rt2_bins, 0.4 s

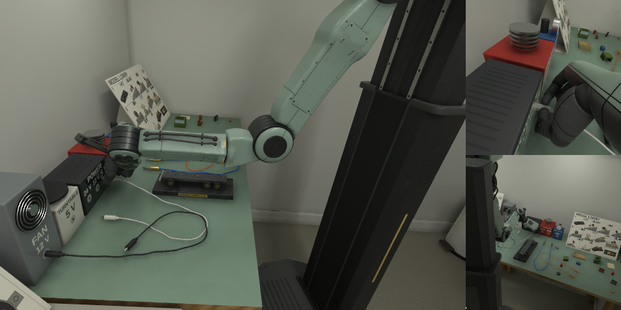R 667 -212 794, 43 -14 -89, -32 -95 0, 0, tips 21 43 128, 24 67 132, 8 54 76, -13 51 67. Base. Camera 524 531 1263, -28 -85 -46, -96 27 9

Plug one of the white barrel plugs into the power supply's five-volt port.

0 126 128 128 128 128 128 255 128 128 128 128 128 128 128 128 128 128 128 128 128 128 128
